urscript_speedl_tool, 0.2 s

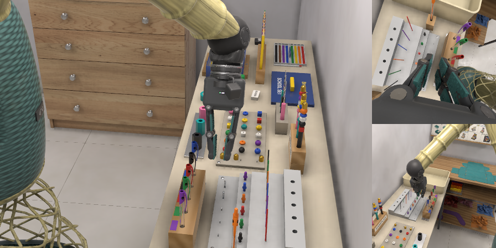R 68 592 869, -7 90 -42, -99 0 16, 18. Camera 744, 0 52 85, 100 0 0

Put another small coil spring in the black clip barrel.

speedl(in_tool([-0.121, -0.035, 0.173, 0.00, 0.00, 0.00]), a=5)
rq_move(214)
